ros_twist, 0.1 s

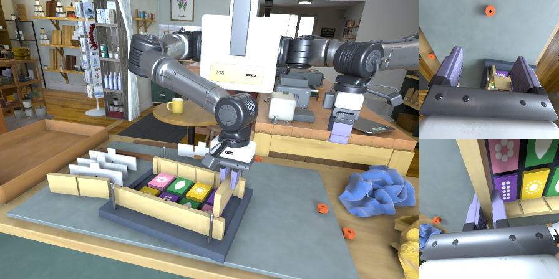R 571 56 133, 0 0 -100, -17 -98 0, 13. L 460 300 250, 0 0 -100, 98 -17 0, 77. Base. Camera 1085 98 454, -91 -17 -39, -21 98 6

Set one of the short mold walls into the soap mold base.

right_twist: {linear: {x: 0.003, y: 0.002, z: -0.024}, angular: {x: 0.00, y: 0.00, z: 0.00}}
right_gripper: {position: 0.007}
left_twist: {linear: {x: 0.000, y: 0.000, z: 0.000}, angular: {x: 0.00, y: 0.00, z: 0.00}}
left_gripper: {position: 0.077}
cmd_vel: {linear: {x: 0.000, y: 0.000}, angular: {z: 0.00}}
